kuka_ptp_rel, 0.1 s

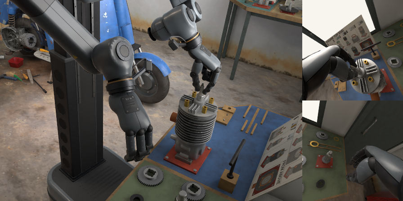R joints 82 83 -122 115 26 -42 110, 556 -338 263, -1 0 -100, 94 -34 -1, 28, tips 17 24 124, 26 69 125, 6 69 125, -15 69 121. L joints 35 15 -59 101 0 -104 90, 525 -7 280, 0 -1 -100, -89 -45 1, 1, tips 17 -33 124, 24 -56 125, 6 -44 68, -13 -40 59. Torso joints 856. Base. Camera 910 -750 755, -52 66 -55, 75 66 9

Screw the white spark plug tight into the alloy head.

R: PTP_REL {A1 -0.03, A2 -0.09, A3 0.01, A4 0.00, A5 -0.04, A6 -0.09, A7 0.08}
R: GRIP(28.0)
L: PTP_REL {A1 0.03, A2 3.22, A3 -0.68, A4 2.56, A5 1.90, A6 4.36, A7 -4.68}
L: GRIP(0.0)
